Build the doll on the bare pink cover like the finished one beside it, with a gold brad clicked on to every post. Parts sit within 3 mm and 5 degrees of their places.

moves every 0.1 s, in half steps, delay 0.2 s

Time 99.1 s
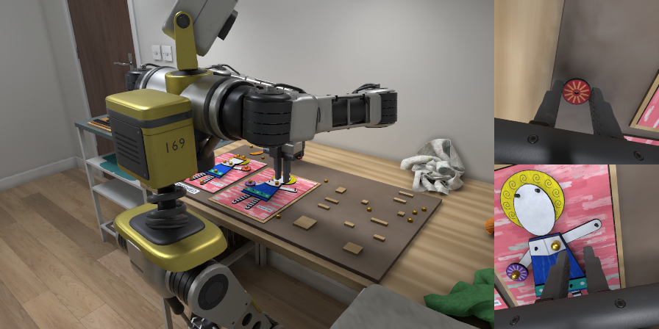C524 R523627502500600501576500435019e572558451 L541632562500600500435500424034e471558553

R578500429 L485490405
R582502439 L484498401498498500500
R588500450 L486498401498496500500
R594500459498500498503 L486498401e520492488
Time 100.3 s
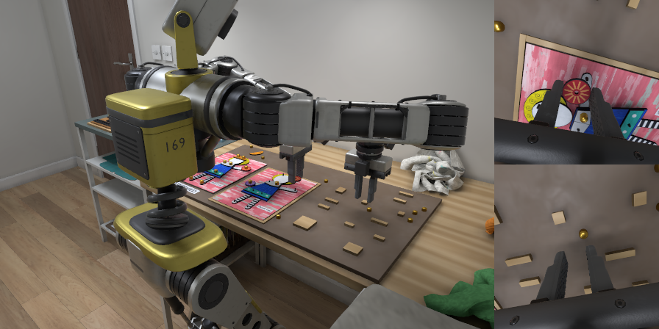C524 R578629475500600500576500435025e582554406 L532629506500600500438500421034e478552549

hold
R500500500
L500500500
hold
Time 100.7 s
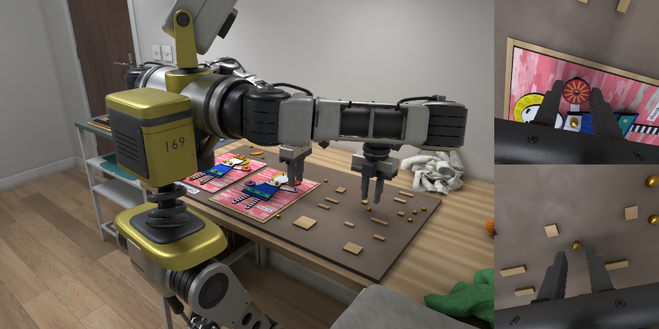C524 R581630475500600500576500435025e582555406 L532630503501600500439500421034e479552547

hold
L500504500
R500502500 L500510500
R500512500 L500516500
R500522500 L500516500
R500532500 L500514500
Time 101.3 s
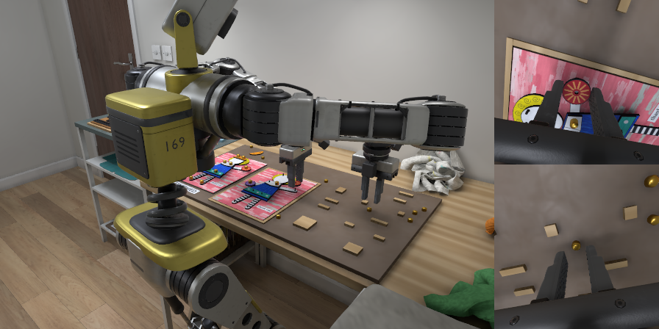C524 R581630475500600500576500435025e582555406 L532631503501600500439500421034e479553547

R500536500 L500512500500502500500
R500530500 L500508500
R498520500 L500506500500500500500
R498510502
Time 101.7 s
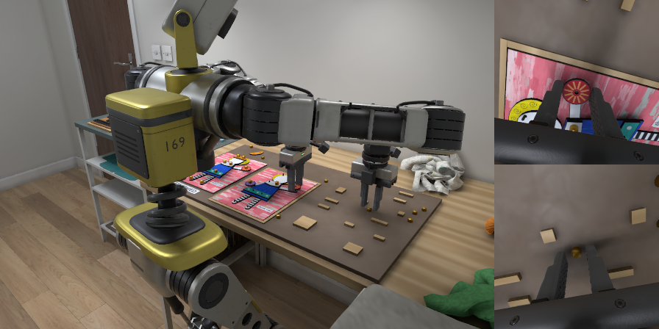C524 R581637475500600500576500435025e582558407 L532634503500600500438500422034e480555547

hold
hold
L500504500
L500506500
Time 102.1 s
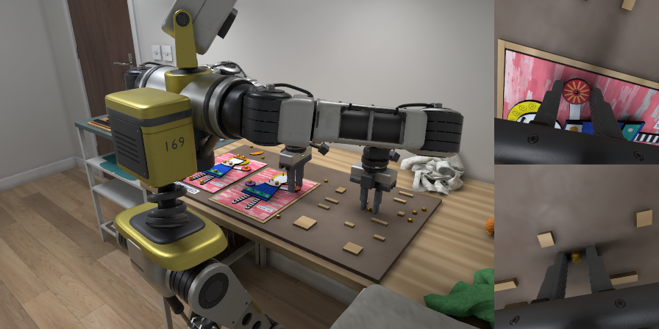C524 R581639475500600500576500435025e582558407 L532635503500600500438500421034e480555547

L500508500
hold
L500504500
R500504500500500500476 L500502500500500500510
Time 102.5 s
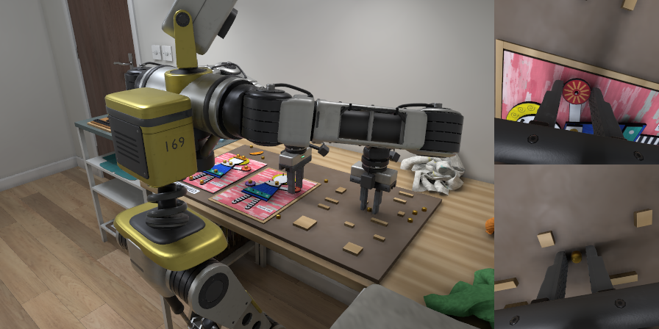C524 R581639475500600500576500435025e582558407 L532636503500600500438500421034e480556547

L500502500500500500507
hold
hold
L500498502
L500490502
